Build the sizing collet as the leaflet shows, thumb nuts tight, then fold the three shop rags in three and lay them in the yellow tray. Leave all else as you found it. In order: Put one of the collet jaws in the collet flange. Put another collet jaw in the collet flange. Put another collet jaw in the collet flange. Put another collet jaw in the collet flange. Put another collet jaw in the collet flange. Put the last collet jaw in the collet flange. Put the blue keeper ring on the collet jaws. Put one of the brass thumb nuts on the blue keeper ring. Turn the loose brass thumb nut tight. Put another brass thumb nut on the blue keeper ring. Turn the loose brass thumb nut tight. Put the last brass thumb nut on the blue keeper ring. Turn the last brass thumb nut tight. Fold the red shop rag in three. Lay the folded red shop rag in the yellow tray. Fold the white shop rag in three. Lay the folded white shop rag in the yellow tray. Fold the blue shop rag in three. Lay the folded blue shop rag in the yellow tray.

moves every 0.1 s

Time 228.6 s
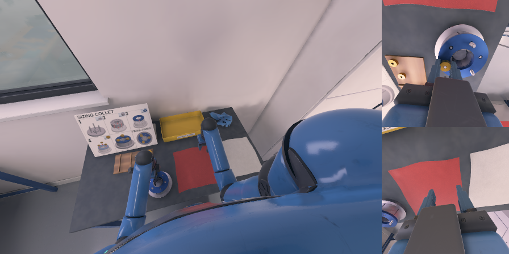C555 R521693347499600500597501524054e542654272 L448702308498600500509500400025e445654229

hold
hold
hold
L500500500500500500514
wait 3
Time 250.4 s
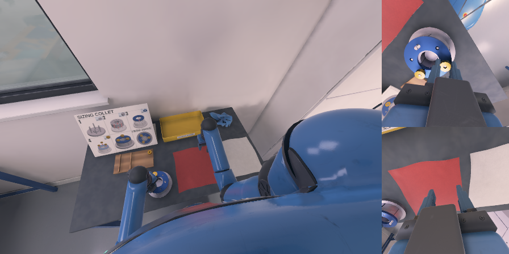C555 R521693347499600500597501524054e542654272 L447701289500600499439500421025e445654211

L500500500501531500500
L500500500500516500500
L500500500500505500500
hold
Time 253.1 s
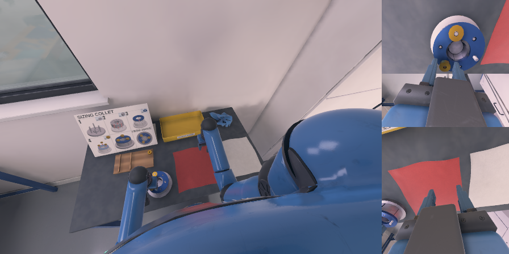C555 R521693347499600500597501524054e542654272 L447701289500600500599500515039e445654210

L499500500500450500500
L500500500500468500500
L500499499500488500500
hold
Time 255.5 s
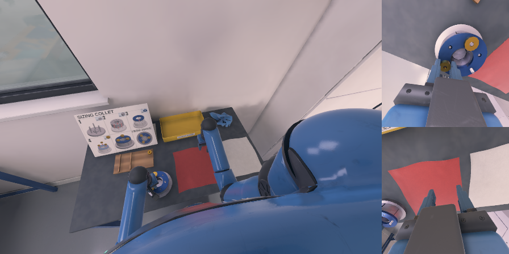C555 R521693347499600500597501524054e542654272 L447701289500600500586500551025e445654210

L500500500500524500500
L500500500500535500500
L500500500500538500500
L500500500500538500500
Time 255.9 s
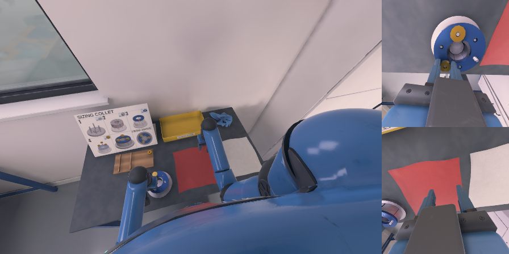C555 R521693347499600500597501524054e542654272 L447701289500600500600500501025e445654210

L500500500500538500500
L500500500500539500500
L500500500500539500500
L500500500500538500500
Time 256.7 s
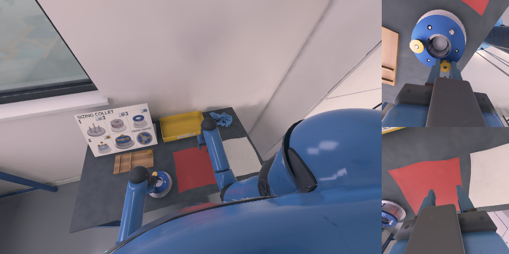C555 R521693347499600500597501524054e542654272 L447701289500600499537499407025e445654210

L500500500500538500500
L500500500501538500500
L500500500501539500500
L500500500500539500500
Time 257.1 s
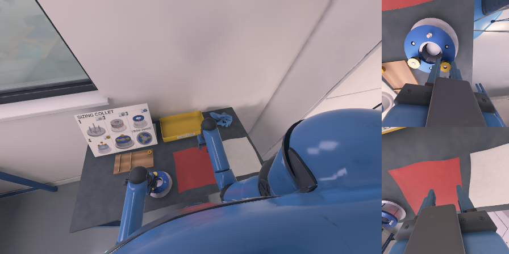C555 R521693347499600500597501524054e542654272 L447701289500600500486500401025e445654210

L500500500500539500500
L500500500500539500500
L500500500500538500500
L500500500500538500500
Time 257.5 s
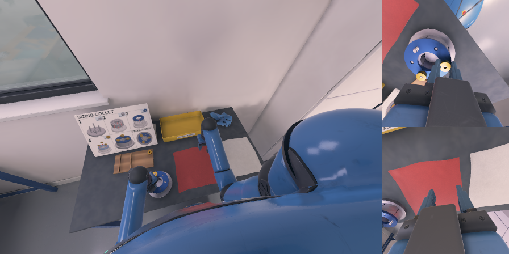C555 R521693347499600500597501524054e542654272 L447701289500600500428500431025e445654210

L500500500500531500500
L500499500500516500500
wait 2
L500500500500500500514
hold
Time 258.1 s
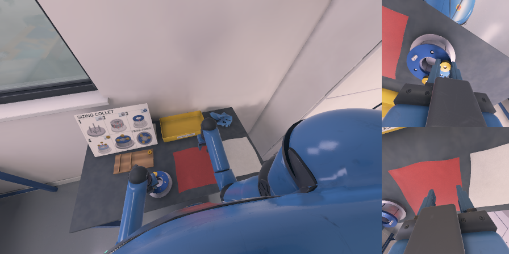C555 R521693347499600500597501524054e542654272 L447701289500600500414500448025e445654210

hold
hold
hold
hold
hold
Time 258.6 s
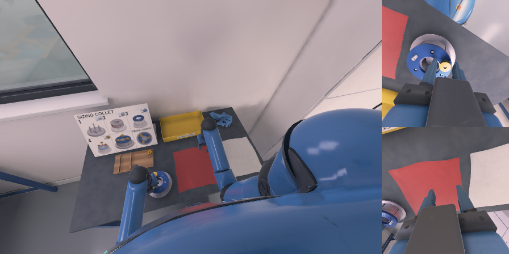C555 R521693347499600500597501524054e542654272 L447701289500600500414500448039e445654210

L500499500500490500500
L500499500500468500500
L500500499500453500500
L500500499500448500500
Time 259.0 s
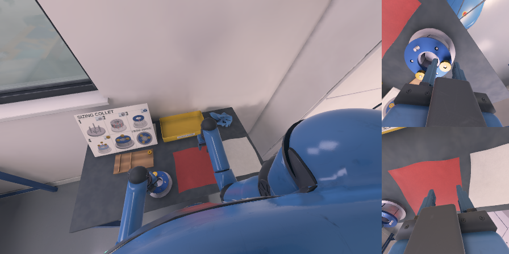C555 R521693347499600500597501524054e542654272 L447701289500600500443500418039e445654210

L500500500500447500500
L500500500500447500500
L500500500500447500500
L500500500500447500500
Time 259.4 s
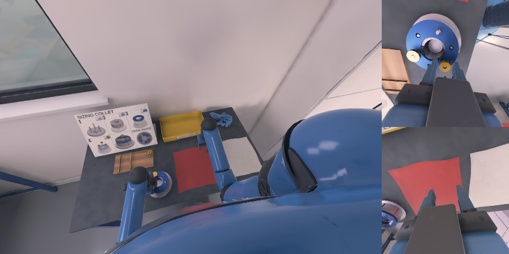C555 R521693347499600500597501524054e542654272 L447701289500600500521500402039e445654210

L500500500500447500500
L500500500500447500500
L500499500500447500500
L500499500500447500500
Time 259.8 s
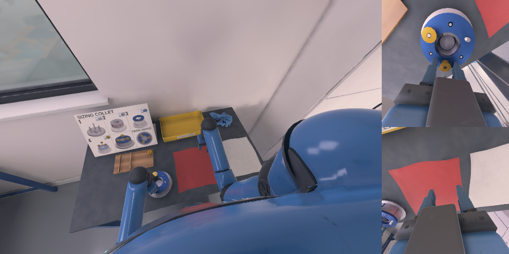C555 R521693347499600500597501524054e542654272 L447701289500600500586500449039e445654210

L500500500500447500500
L500500501500448499500
L500500501500448499500
L500500500500451500500
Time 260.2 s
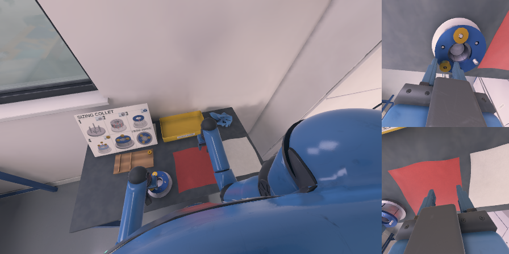C555 R521693347499600500597501524054e542654272 L447701289501600500599499517039e445654210

L501500499500470500500
L501499499500490500500
hold
hold
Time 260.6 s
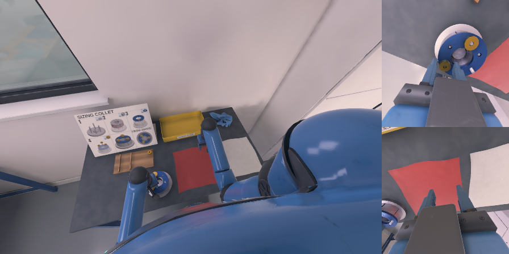C555 R521693347499600500597501524054e542654272 L447701289500600500585500552039e445654210

hold
L499500500500500500496
hold
L500500500
hold
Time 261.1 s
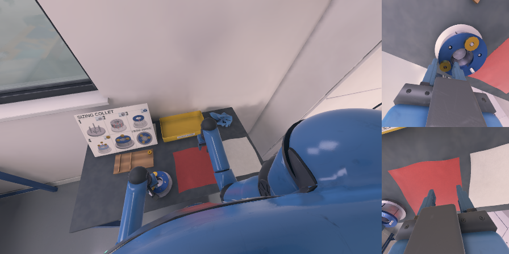C555 R521693347499600500597501524054e542654272 L447701289500600500586500552035e445654210

L500500500500500500496
hold
L500500500500500500496
hold
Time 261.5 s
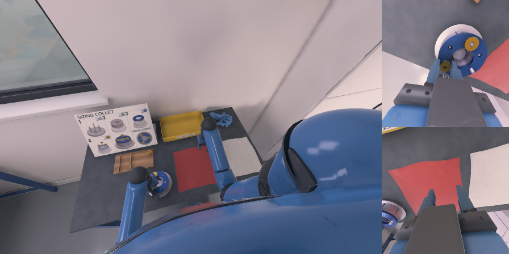C555 R521693347499600500597501524054e542654272 L447701289500600500586500552027e445654210

L500499500500500500496
hold
L500499500500500500496
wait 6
L500499500500509500500
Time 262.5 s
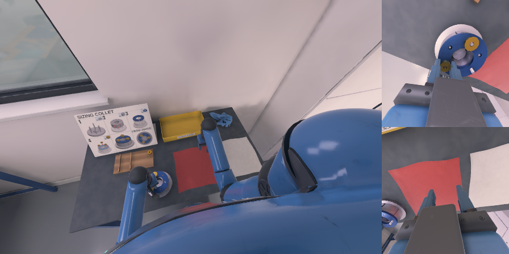C555 R521693347499600500597501524054e542654272 L447701289500600500586500552025e445654210

L500499500500525500500
L500499500500535500500
L500499500500538500500
L500499500500539500500
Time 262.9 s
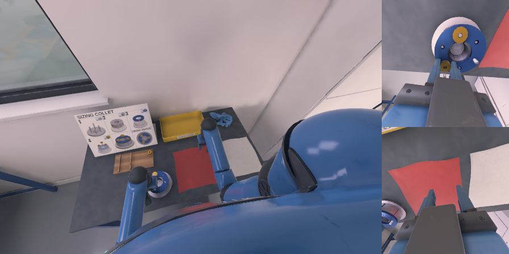C555 R521693347499600500597501524054e542654272 L447701289501600500600499507025e445654210

L500499500500539500500
L500499500500538500500
L500499500500538500500
L500499500500539500500
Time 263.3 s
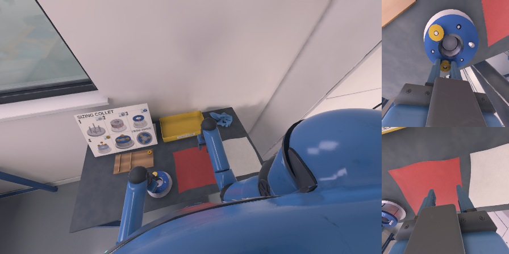C555 R521693347499600500597501524054e542654272 L447701289501600500590499456025e445654210

L500499500500539500500
L500499500501539500500
L500499500501539500500
L500499500500539500500
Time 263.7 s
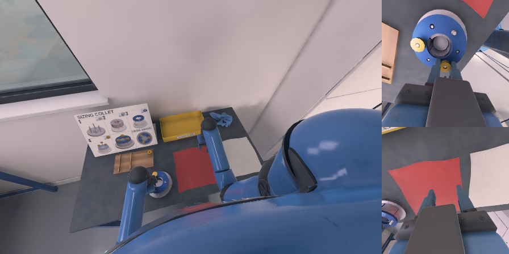C555 R521693347499600500597501524054e542654272 L447701289501600500543500410025e445654210

L500499500500538500500
L500499500500538500500
L500499500500539500500
L500499500500539500500
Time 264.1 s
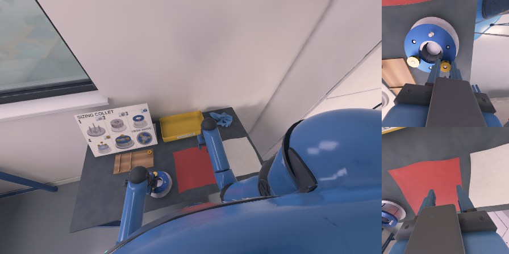C555 R521693347499600500597501524054e542654272 L447701289500600499484499401025e445654210

L500499500500539500500
L500499500500539500500
L500499500500539500500
L500499500500538500500
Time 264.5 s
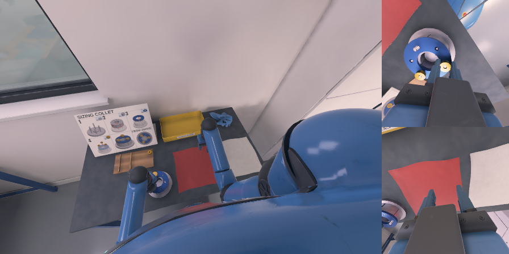C555 R521693347499600500597501524054e542654272 L447701289500600499431500427025e445654210

L500499500500529500500
L500499500500514500500
hold
hold
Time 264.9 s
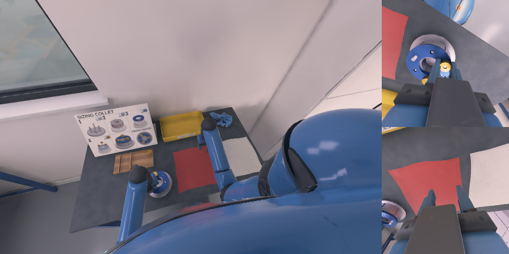C555 R521693347499600500597501524054e542654272 L447701289500600499414500448025e445654210

L500500500500500500514
hold
hold
hold
hold
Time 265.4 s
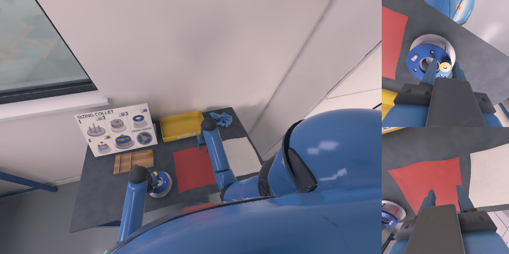C555 R521693347499600500597501524054e542654272 L447701289500600499414500448039e445654210

hold
hold
L500499499500488500500
L500499500500466500500
L500500500500452500500
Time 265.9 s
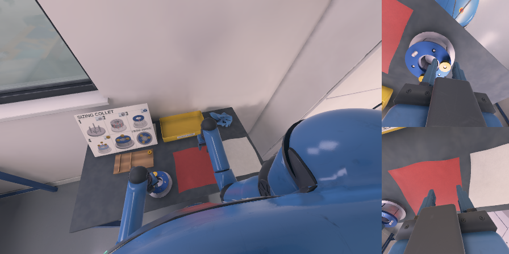C555 R521693347499600500597501524054e542654272 L447701289500600499429500429039e445654210

L500500500500448500500
L500500500500447500500
L500500500500447500500
L500500499500447500500
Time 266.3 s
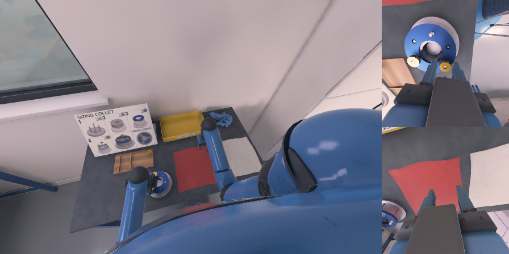C555 R521693347499600500597501524054e542654272 L447701289500600500493500400039e445654210

L500500500500447500500
L500500500500447500500
L500499500500447500500
L500499500500447500500
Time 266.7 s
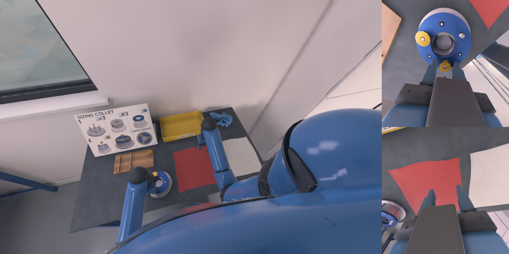C555 R521693347499600500597501524054e542654272 L447701289501600500568500426039e445654210

L500500500500447500500
L500500500500448500500
L500500500500448499500
L500500501500447499500
